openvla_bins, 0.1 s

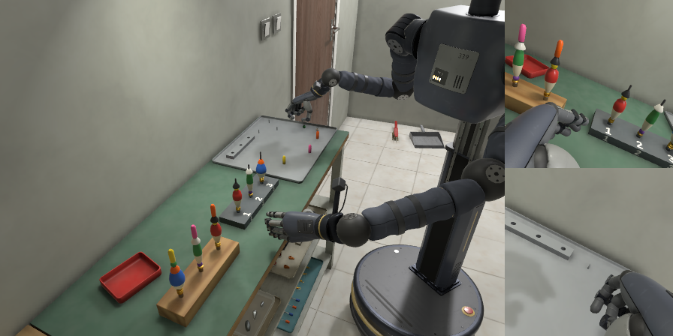R 191 -198 1536, -9 92 37, -88 -25 41, 18, tips 17 24 107, 17 70 108, 6 44 74, -10 40 66, -22 39 59. L 104 128 987, -6 1 100, 100 -6 6, 96, tips 15 12 123, 21 -106 124, 4 -106 125, -12 -107 122, -28 -104 102. Base. Camera 755, -5 -84 -54

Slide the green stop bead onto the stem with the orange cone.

136 121 144 130 136 133 46 128 128 128 128 128 128 128 128 128 128 128 128 128 128 128 128 128 128 128 128 128 255 128 128 128 128 128 128 128 128 128 128 128 128 128 128 128 128 128 128
